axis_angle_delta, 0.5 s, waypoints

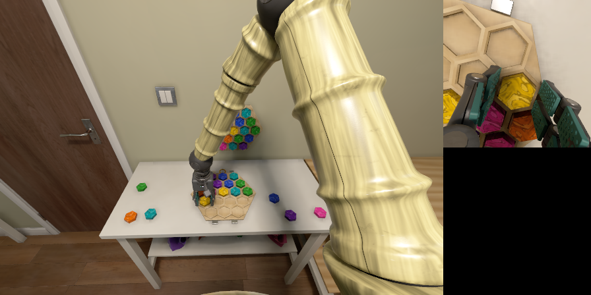R 605 -51 35, 1 0 -100, 20 98 0, 53. Base. Head -13 36. Camera 135 -20 661, 79 -18 -59, -22 -97 0

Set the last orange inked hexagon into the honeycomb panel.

position: 0.0 0.1 1.3; rotation: 0.35 -0.92 0.20 0.1; gripper: 4.6
